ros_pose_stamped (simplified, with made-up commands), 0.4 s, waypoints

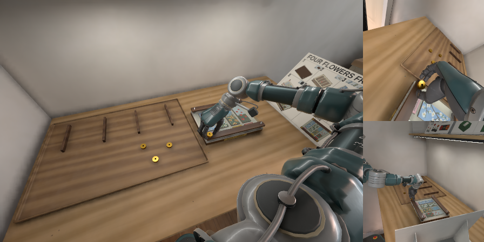R 347 -392 68, 0 0 -100, 26 97 0, 32, tips 15 24 124, 24 70 126, 6 70 125, -10 41 66, -21 40 59. Base. Head -38 46. Camera 114 -55 557, 55 -42 -72, -61 -79 0
pose: {position: {x: 0.3471, y: -0.3917, z: 0.0680}, orientation: {x: -0.129, y: -0.992, z: 0.000, w: 0.001}}
gripper: {position: 0.0315}
thumb: {thumb_x: 0.0155, thumb_y: 0.0236, thumb_z: 0.1243}
index: {index_x: 0.0240, index_y: 0.0702, index_z: 0.1256}
middle: {middle_x: 0.0064, middle_y: 0.0700, middle_z: 0.1252}
ring: {ring_x: -0.0098, ring_y: 0.0405, ring_z: 0.0657}
little: {little_x: -0.0210, little_y: 0.0396, little_z: 0.0590}
base: {forward: 0.0000, left: 0.0000, turn_left: 0.000}
head: {pan: -0.662, tilt: 0.804}

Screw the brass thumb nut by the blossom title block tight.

pose: {position: {x: 0.3464, y: -0.3896, z: 0.0672}, orientation: {x: 0.350, y: -0.937, z: -0.001, w: 0.004}}
thumb: {thumb_x: 0.0155, thumb_y: 0.0233, thumb_z: 0.1243}
middle: {middle_x: 0.0064, middle_y: 0.0701, middle_z: 0.1252}
ring: {ring_x: -0.0098, ring_y: 0.0405, ring_z: 0.0655}
little: {little_x: -0.0208, little_y: 0.0396, little_z: 0.0591}
base: {forward: 0.0001, left: 0.0000, turn_left: 0.000}
